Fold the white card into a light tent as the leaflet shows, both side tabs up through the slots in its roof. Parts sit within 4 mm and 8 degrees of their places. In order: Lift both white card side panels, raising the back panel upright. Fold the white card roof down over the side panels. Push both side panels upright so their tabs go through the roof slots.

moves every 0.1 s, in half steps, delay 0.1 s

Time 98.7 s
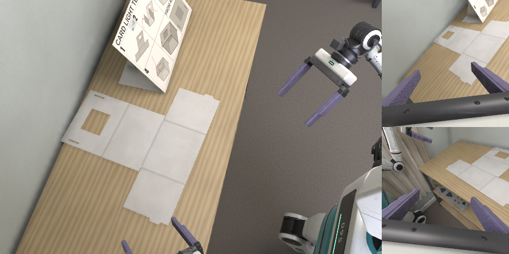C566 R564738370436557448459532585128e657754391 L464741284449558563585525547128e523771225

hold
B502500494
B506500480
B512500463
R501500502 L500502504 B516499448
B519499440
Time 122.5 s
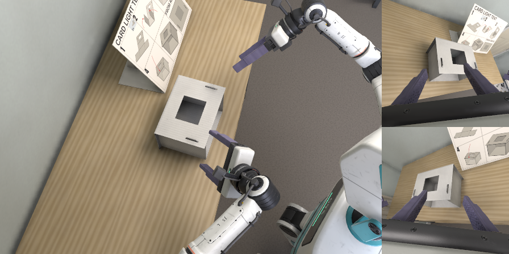C566 R527743413427565477527557577091e634740406 L502743342456564563527443578091e482710245

hold
hold
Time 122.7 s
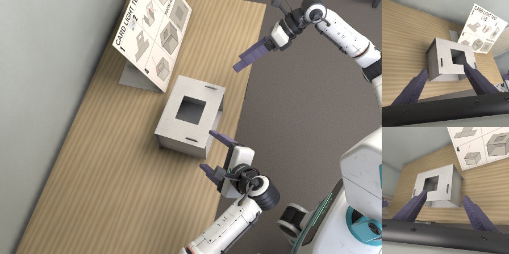C566 R527743413427565477527557577091e634740406 L502743342456564563527443578091e482710245

done
